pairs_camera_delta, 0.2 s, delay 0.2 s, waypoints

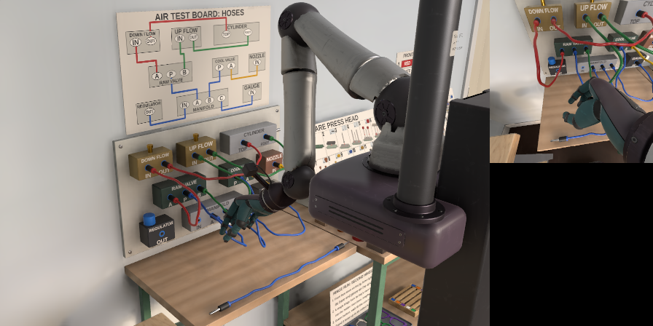R -46 167 1194, -57 81 9, -29 -30 91, 10, tips 15 29 124, 15 65 126, 7 44 74, -10 40 66, -21 39 59. Base. Camera 1604, 0 -94 -35

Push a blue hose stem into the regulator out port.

position x=+2 y=+92 z=+3 rotation rx=+1.4 ry=-19.7 rz=-6.2 grip=-1 thumb thumb_x=+0 thumb_y=-1 thumb_z=+0 index index_x=+0 index_y=+0 index_z=+0 middle middle_x=+0 middle_y=+0 middle_z=+0 ring ring_x=+0 ring_y=+0 ring_z=+0 little little_x=-1 little_y=+0 little_z=+0 | base forward=+0 left=+0 turn_left=+0.0
